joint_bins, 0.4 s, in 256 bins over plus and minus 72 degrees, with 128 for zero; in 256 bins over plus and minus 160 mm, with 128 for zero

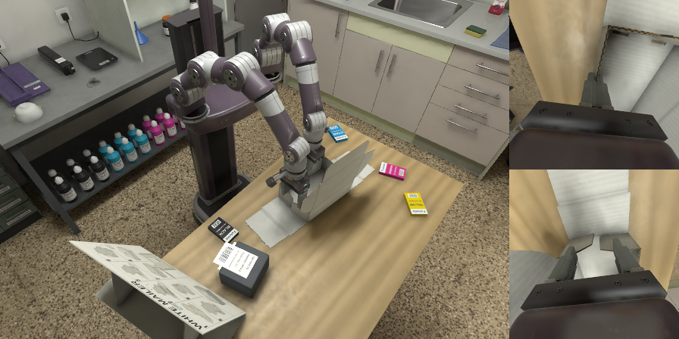R joints -8 45 14 79 1 41 -82, 535 -119 88, 3 1 -100, -100 2 -3, 66. L joints -21 33 30 81 0 35 -71, 461 37 66, 0 0 -100, 100 -2 0, 3. Torso joints 745. Base. Camera 977 -658 993, -51 43 -74, 65 76 -1

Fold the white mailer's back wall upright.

127 128 128 128 128 128 129 186 128 128 128 128 128 128 128 1 128 128 128 128
